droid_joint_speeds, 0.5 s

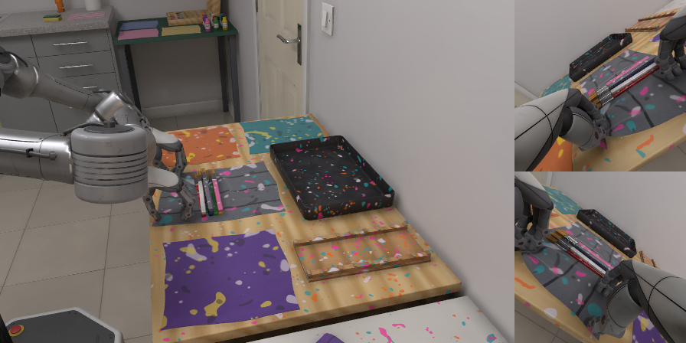R joints 80 49 -86 128 -137 83 -77, 490 -87 816, 2 2 -100, 100 0 2, 44, tips 14 21 134, 25 81 135, 6 82 135, -12 82 131. L joints 40 41 -62 138 19 -102 84, 502 95 815, 0 -5 -100, -100 1 0, 0, tips 19 -51 131, 25 -59 135, 6 -59 134, -11 -56 131. Torso joints 632. Base. Camera 524 -1007 1427, 17 85 -49, 97 -22 -4

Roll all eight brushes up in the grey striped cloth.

[0.00, 0.00, 0.00, 0.00, -0.02, 0.01, 0.00, 0.70, 0.002, 0.029, -0.004, -0.001, -0.016, -0.002, 0.000, -0.008, -0.001, 0.000, -0.011, 0.000, 0.00, 0.00, 0.00, 0.00, 0.00, 0.00, 0.00, 1.00, 0.000, 0.000, 0.000, 0.000, 0.000, 0.000, 0.000, 0.000, 0.000, 0.000, 0.000, 0.000, 0.000, 0.000, 0.000, 0.000]
